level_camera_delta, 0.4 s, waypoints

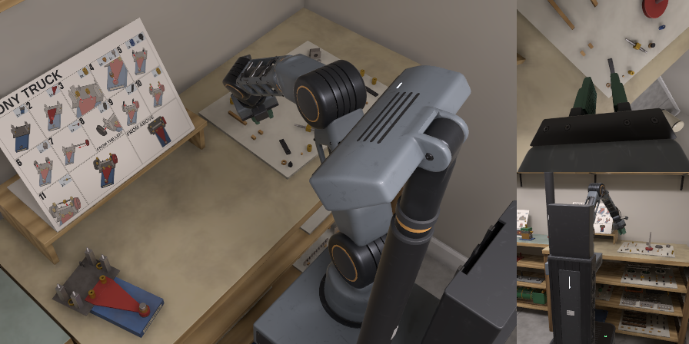R 9 1042 1090, 22 91 36, 91 -32 26, 26. Base. Camera 1186, 0 76 65, 100 0 0

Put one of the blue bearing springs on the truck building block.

R555493611520545519500 B500500500
